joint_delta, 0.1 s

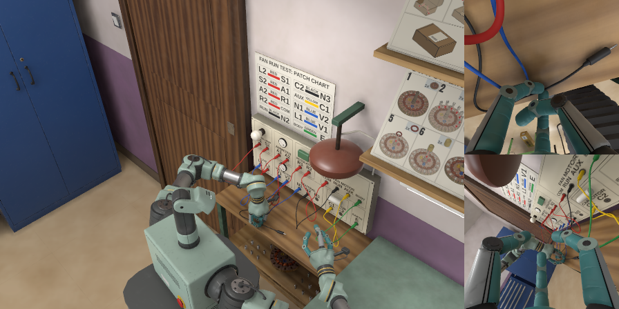R joints 73 61 -104 122 -88 -33 -8, 490 -97 234, 53 84 14, 7 12 -99, 40, tips 0 -28 146, 24 14 147, -24 14 147. L joints 74 46 -90 103 -132 93 -40, 483 229 12, 3 -5 -100, 33 -94 6, 12, tips 0 -28 102, 6 -1 141, -7 0 141. Torso joints 351. Base. Camera -363 -879 1551, 43 65 -63, 80 -59 -7

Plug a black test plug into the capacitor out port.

R500500500500500500500501i500500500m500500500 L500502499500501500498488t500500499i493501495m508501495 B500500500
